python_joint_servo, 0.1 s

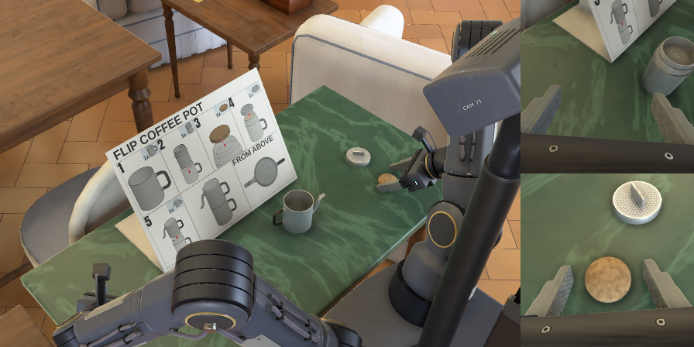R joints 18 25 -50 137 98 54 13, 332 -370 21, 70 18 -69, 25 -97 0, 73. L joints 32 14 -12 109 47 61 53, 422 330 138, 47 -63 -62, -80 -59 0, 94. Torso joints 496. Camera -210 614 1121, 50 -49 -71, -70 -72 1
right.servo_j([0.309, 0.433, -0.865, 2.386, 1.703, 0.938, 0.224])
right.gripper.move(0.073)
left.servo_j([0.551, 0.249, -0.208, 1.904, 0.819, 1.064, 0.918])
left.gripper.move(0.094)
torso.move(0.496)

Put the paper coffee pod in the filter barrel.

right.gripper.move(0.045)
left.servo_j([0.551, 0.248, -0.208, 1.905, 0.820, 1.063, 0.917])
